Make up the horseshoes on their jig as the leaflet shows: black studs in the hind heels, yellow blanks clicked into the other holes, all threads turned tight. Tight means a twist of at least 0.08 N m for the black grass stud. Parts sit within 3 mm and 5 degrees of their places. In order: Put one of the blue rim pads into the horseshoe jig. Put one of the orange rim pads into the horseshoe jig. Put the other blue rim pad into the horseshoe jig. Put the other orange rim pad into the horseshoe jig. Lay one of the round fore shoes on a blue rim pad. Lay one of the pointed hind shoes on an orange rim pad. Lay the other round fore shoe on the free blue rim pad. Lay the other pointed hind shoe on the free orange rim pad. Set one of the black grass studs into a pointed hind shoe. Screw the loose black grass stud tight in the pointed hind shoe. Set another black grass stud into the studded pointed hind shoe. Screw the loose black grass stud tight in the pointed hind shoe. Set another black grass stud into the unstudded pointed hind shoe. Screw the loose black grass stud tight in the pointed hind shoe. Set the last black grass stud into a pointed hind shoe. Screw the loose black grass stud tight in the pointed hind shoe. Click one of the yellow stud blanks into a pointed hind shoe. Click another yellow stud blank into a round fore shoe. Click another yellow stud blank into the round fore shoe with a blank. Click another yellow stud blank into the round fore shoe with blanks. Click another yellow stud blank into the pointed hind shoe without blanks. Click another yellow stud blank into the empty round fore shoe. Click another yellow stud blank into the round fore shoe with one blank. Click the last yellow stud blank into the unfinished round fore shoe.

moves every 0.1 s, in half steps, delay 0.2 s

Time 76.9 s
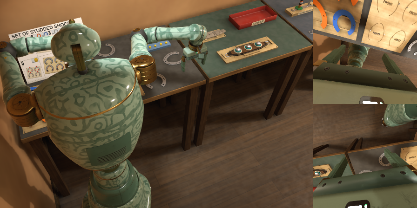C550 R539775542501600500409500458110e469734554 L397769525500600501590500543110e333706494

hold
R500504500 L500504500e500496500
R500516500 L500516500e504488501
R500530500e499526504 L500532500e506492502
R500542500e498536506 L500542500e506504505
R501550498e500546507 L501550498e505516506
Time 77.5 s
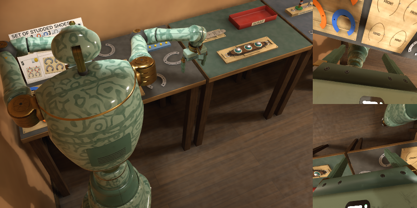C550 R539778543501600500409500457110e469738554 L397773525500600501590500543110e333704494

R500544500e501544508 L500544500e504518505
R500538500e500538510 L498538499e501520506
R498540499e500538510 L498540499e502524507
R498540499e500538510 L500540500498500499500e502524507
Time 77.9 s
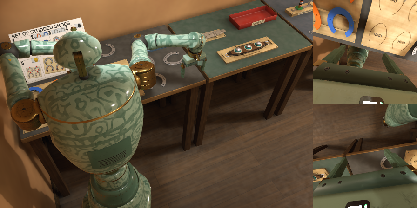C550 R540788543501600500409500458110e469747556 L397783525500600501590500543110e334708496

R500536500e502536511 L500536500e502522507
R501538498e502536511 L501538498e502522507
R501538498e502536511 L500538497e504520508
R501534498e503532512 L500534497502500501500e505516506
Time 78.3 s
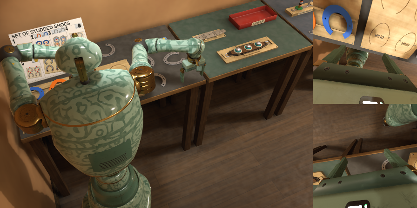C550 R539798543501600500409500458110e470755558 L397793525500600500590500543110e335714497

R501526498e504522515 L501524498e505510504
Re503510512 L501510498e506498499
Le502492497
R500498497
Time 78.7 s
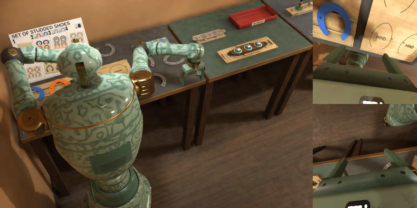C550 R540803543501600500410500457110e470760561 L398797525500600501590500543110e336716498

hold
hold
hold
B500498500
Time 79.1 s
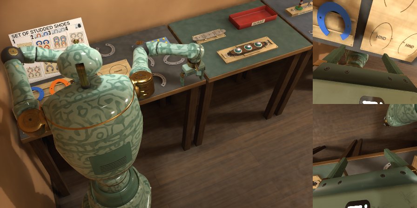C550 R540803542500600500409500458110e470760561 L398797525500600501590500543110e336715498

B499492501
B499485502
B498479503
B498474504
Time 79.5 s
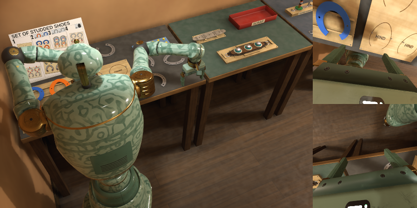C550 R542802544501600500410501457110e473760562 L400797526500600501590500543110e339715499

B497468505
B497463505
B496459505
B496455506
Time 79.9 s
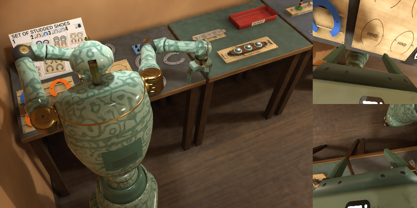C550 R553802550501600500410501456110e484760568 L411797530500600501590500544110e351715502

B496453507
B496451507
B496450507
B496449507
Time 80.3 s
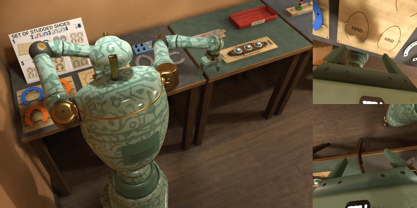C550 R572803561501600500411500454110e501760576 L431797538500600501589500546110e369715508

B496450507
B496452507
B496454506
B496457506
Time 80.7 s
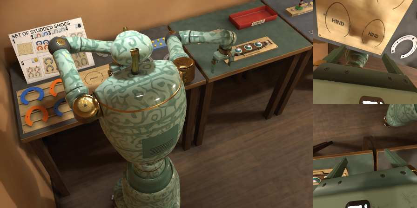C550 R588803571500600500412500452110e518760585 L448797545500600501588500548110e388715515

B497461505
B497466505
B498472504
B498477503
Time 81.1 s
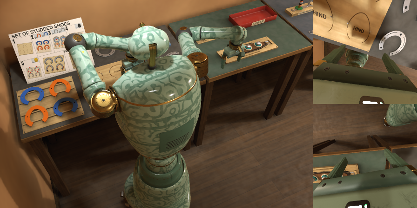C550 R602803580500600500413500451110e532760593 L462797552499600501587500549110e403715520

B498483502
B499489502
hold
hold
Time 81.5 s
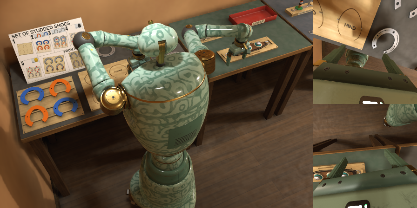C550 R609803584500600500413500450110e538760597 L469797554499600501587500550110e409715523

hold
hold
hold
hold
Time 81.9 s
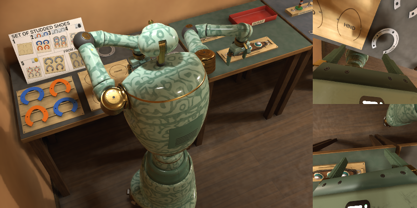C550 R608803584501600500413500450110e538760597 L468797554500600501587500550110e409715523

hold
L494500498500500500460
L482500497500502500460
L456498495500506500460
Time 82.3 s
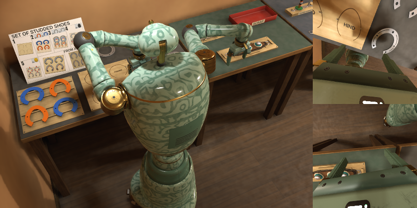C550 R608803584501600500413500450110e538760597 L468797554500600501587500550095e409715522

L428498493500508500471
L403500489500512500500
L387500487500514500500
L381500488500514500500
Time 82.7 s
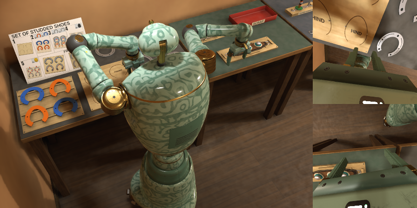C550 R608803584500600500413500450110e538760597 L454797553500600501589500545041e397717515

L378500489500514500500
L378500489499514502500
L378500489499516502500
L380498490500516500500
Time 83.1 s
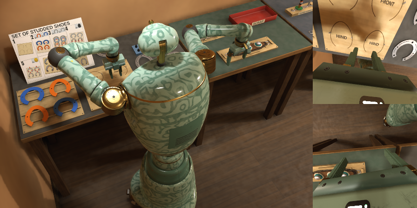C550 R608803584500600500413500450110e538760597 L427797550500600501594499535041e381722498

L378498489500514500500
L378500489500514503500
L378500489500514503500
L380500490499514502500
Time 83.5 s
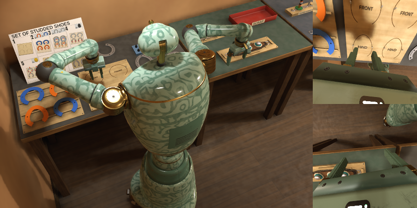C550 R608803584500600500413500450110e538760597 L398797547500600501597499523041e372728482

L380500490499514502500
L377498490502516501500
L377498490502516501500
L378500489499514502500
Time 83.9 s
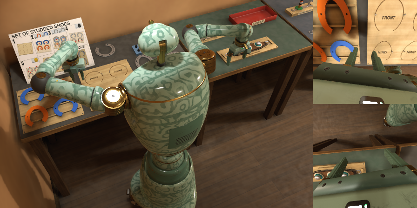C550 R608803584500600500413500450110e538760597 L375797544501600500599499513041e368733472

L379502491499514502500
L379512491502514501500
L379528491502514501500
L384548491500514503500
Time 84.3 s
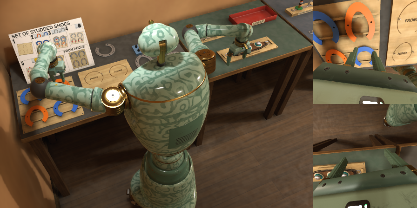C550 R608803584500600500413500450110e538760597 L349799541501600500600499502041e368738472

L393564492500514503500
L421568495500510503500
L450560497502506504500
L473538500
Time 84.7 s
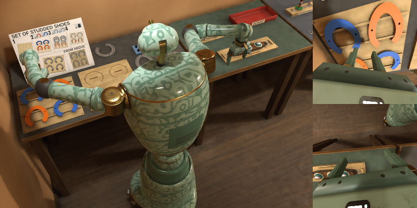C550 R608803584501600500413500450110e538760597 L327811539502600499600498493041e369747481

L490520503
L500510503
L500504503500500500500
L500502500
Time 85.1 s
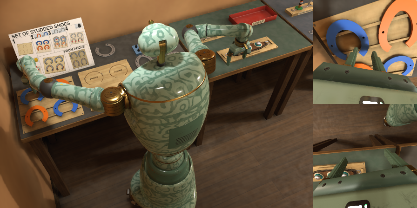C550 R608803584501600500413500450110e538760597 L324817538500600500600500492041e370751484

hold
L500500500
hold
hold
hold
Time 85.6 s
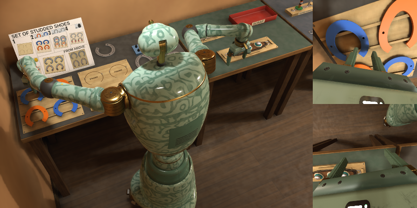C550 R608803584501600500413500450110e538760597 L324818539500600500600500491041e371751485

L501504496
L500512493502502501500
L499524494
L500530497
L502524501
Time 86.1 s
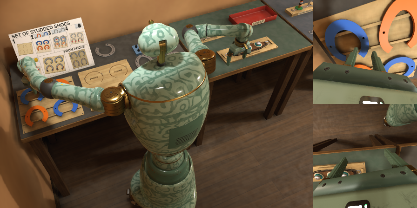C550 R608803584501600500413500450110e538760597 L324820538500600500600500491041e370752484

L500516500
hold
hold
L501500498
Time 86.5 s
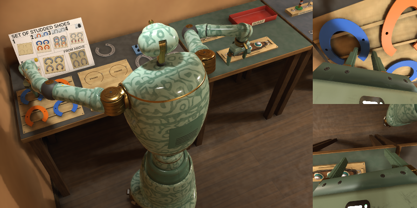C550 R608803584501600500413500450110e538760597 L323825538500600501600500491041e371754485

Le499492504
hold
hold
hold
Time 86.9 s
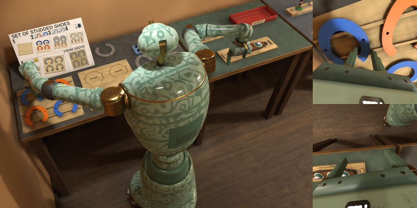C550 R608803584501600500413500450110e538760597 L323825538500600500600500490041e371753485

L500498500500500500477
hold
hold
hold
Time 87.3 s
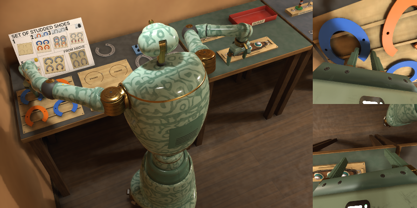C550 R608803584501600500413500450110e538760597 L323825538500600500600500491026e371753485

L503498500
L503490500
L503476500500500500490
L515460506
L536452515
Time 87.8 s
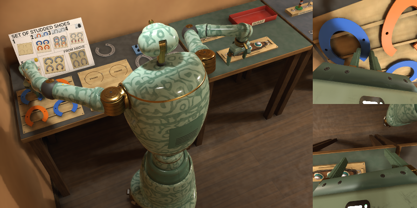C550 R608803584501600500413500450110e538760597 L324823538500600500600500491026e371752484

L568466526
L592484534
L609494542
L616498545
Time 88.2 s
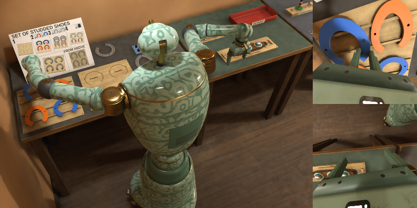C550 R608803584501600500413500450110e538760597 L334816543499600501600501491025e369747480

L621500546e506486525
L621500546e511482536
L620500547
L618500546
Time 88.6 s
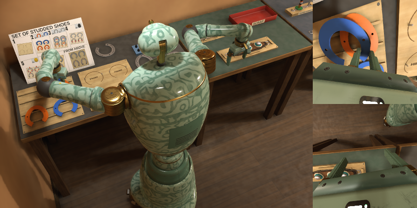C550 R608803584501600500413500450110e538760597 L359816553499600500600501491025e370744484

L618500546
L618498546
L616498545
L610500543
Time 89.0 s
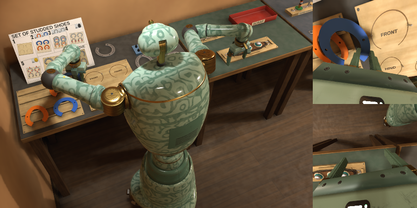C550 R608803584501600500413500450110e538760597 L387816565500600500600500491025e375742496

L589502535e539490557
L565504524e530496540
L535508514500500500500e519502524
L514512505e509508512
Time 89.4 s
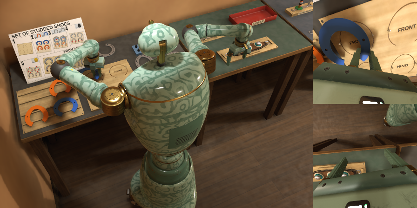C550 R608803584501600500413500450110e538760597 L407816573500600500600500491025e383741507

L503510500
L501508498
hold
L500502500
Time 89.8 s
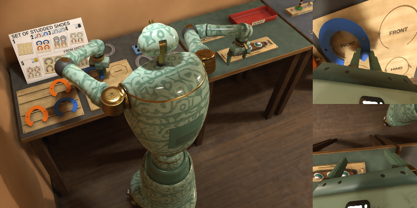C550 R608803584501600500413500450110e538760597 L408818574500600500600500491025e384742509

hold
hold
L501500498
hold
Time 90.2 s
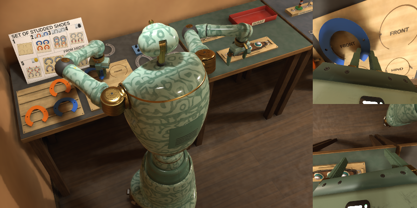C550 R608803584501600500413500450110e538760597 L409819574500600500600500491025e384743509

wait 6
L497502498
L495506496
L498516496500502500500
L500522497
L500520500
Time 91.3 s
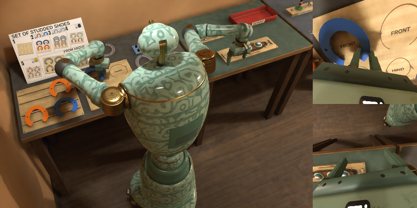C550 R608803584501600500413500450110e538760597 L408821573500600500599500490025e384744509

L500512500
hold
hold
hold
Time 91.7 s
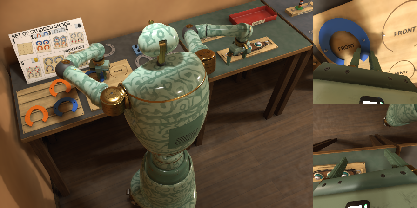C550 R608803584501600500413500450110e538760597 L408824573500600500599500490025e384746509

L498500499500500500512
hold
hold
hold
L501494498
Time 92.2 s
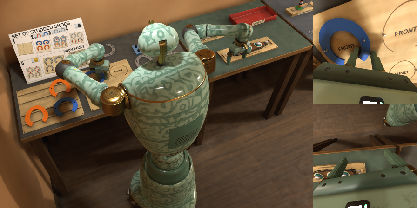C550 R608803584501600500413500450110e538760597 L408824573500600500599500490037e384746509

L501484498
L491466498500508500500
L476450499500524500500
L452454497500548500500
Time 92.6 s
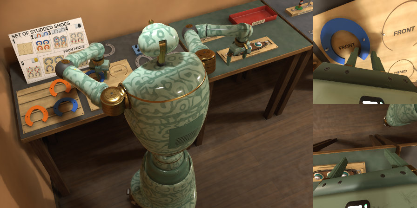C550 R608803584501600500413500450110e538760597 L406819573500600500599500485037e383744508

L422472494500574500500
L400490493501594498500
L390498493501606498500
L386500492502610501500
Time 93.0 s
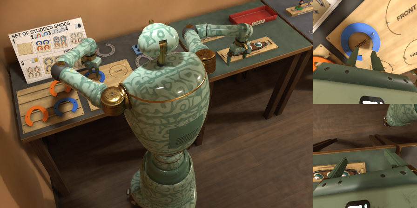C550 R608803584500600500413500450110e538760597 L392814572500600500580500440037e379745502

L388500493502610501500e492522487
L388500493502610501500e498518496
L388500493502610501500
L399500494502598501500
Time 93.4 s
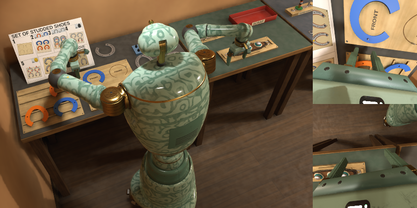C550 R608803584500600500413500450110e538760597 L367814570501600500511500401037e377751499

L422502497502576501500
L451506498500550503500
L476510499502526504500
L492512501
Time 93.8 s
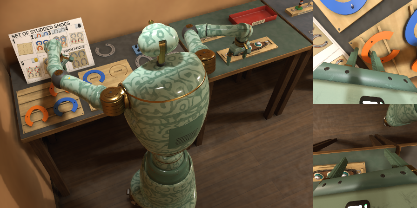C550 R608803584501600500413500450110e538760597 L350815568501600499455500411037e380754503

L499508502502502501500
L502504501
hold
hold
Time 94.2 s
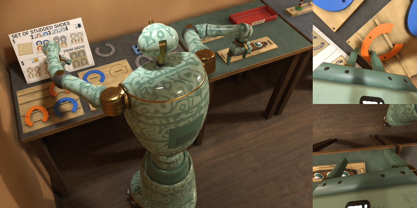C550 R608803584501600500413500450110e538760597 L349817568500600500451500413037e380756503

L500500500
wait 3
L502504497
L504512495498502499500
L502524497
L501534498
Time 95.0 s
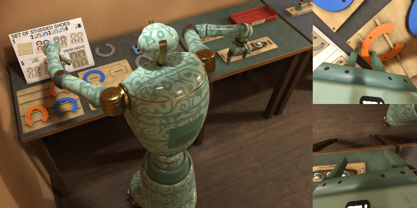C550 R608803584501600500413500450110e538760597 L349819568500600500451500413037e380756503

L501530498
L500516500
L500506500
hold
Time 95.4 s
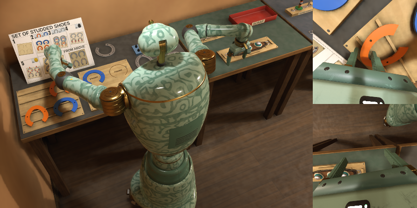C550 R608803584501600500413500450110e538760597 L350824568501600500451500413037e382759504

hold
L501498498500500500481
hold
hold
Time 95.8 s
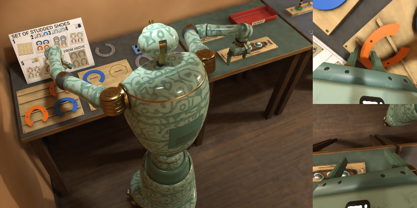C550 R608803584501600500413500450110e538760597 L350825568501600500451500413032e382759504

hold
L498498499500500500492
L500490500
L503480500
L517462498
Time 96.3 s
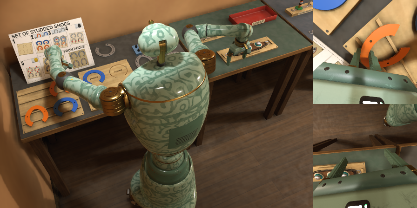C550 R608803584501600500413500450110e538760597 L350824568501600500451500413025e381759504

L534452498e479470474
L562462497
L591480496
L609492495
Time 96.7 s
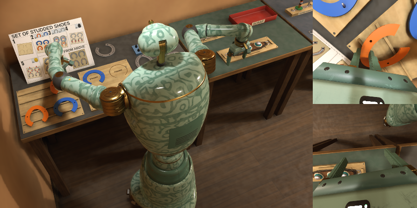C550 R608803584501600500413500450110e538760597 L357816568500600500451500413025e377754499

L619496495498500499500
L624498495
L622498494
L622500494
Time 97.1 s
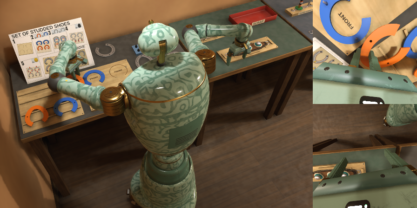C550 R608803584501600500413500450110e538760597 L382815568500600500451500413025e376753496

L624500495e517488530
L624500495
L624498495
L622498494
